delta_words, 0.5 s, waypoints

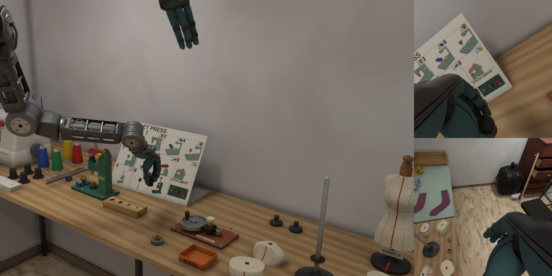R -50 59 1094, 22 88 42, 35 33 -88, 96, tips 15 -12 123, 21 106 124, 4 106 125, -13 107 122. L -189 626 1552, -4 100 1, -43 -1 -90, 25, tips 15 -24 124, 24 -64 125, 7 -65 125, -10 -42 56. Base. Camera 784, 1 28 96, 100 -3 0

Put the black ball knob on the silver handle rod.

R right 0 L left 52 up 122 away 134 tipaway 1 ccw 34 tipleft 1 close 15t501488497i499507498m500504499r500500501 B500500500
